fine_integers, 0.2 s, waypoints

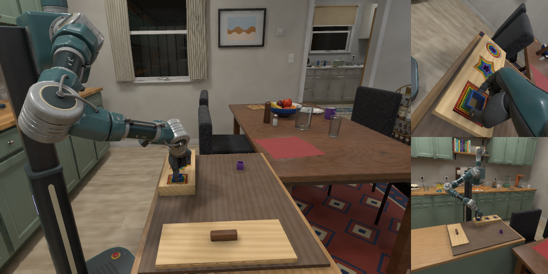R 251 -340 68, 1 0 -100, 66 75 0, 19, tips 15 23 124, 15 70 125, 7 44 63, -10 42 56, -22 42 51. Base. Camera -205 -971 492, 65 68 -34, 72 -70 -2
25064,-33967,6814,11094,29307,-34,1881,1509,2317,12420,1472,6968,12549,674,4429,6326,-1032,4184,5590,-2178,4174,5101,0,0,0

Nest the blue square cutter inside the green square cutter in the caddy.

25167,-33878,6856,10966,29358,-10,434,1509,2617,12419,1572,6668,12549,674,4431,6318,-1055,4206,5577,-2131,4175,5083,5,3,3
